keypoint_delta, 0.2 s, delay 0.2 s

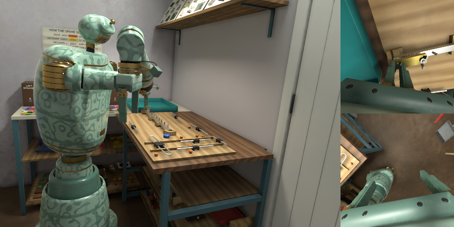R -115 168 692, 0 100 0, -13 0 -99, 110. L -169 350 1763, 0 100 0, -8 0 -100, 12. Base. Camera 440, 1 23 97, 100 -6 0

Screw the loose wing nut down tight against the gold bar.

R500500499501501501501501501 L499499500486501522516501478 B500500500
